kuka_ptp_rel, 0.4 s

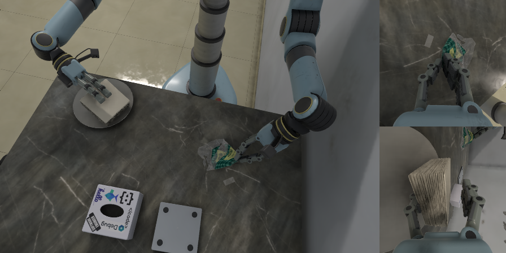R joints 17 26 71 89 -74 5, 533 -262 809, 38 82 -44, 19 39 90, 76. L joints 33 6 71 33 -84 145, 614 192 809, 30 -45 -84, -59 -78 21, 2. Torso joints 445. Camera 833 59 1400, -43 -5 -90, -22 97 5

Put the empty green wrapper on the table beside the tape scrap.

L: PTP_REL {A1 0.20, A2 0.82, A3 -4.57, A4 1.17, A5 3.48, A6 -2.24}
L: GRIP(0.0)
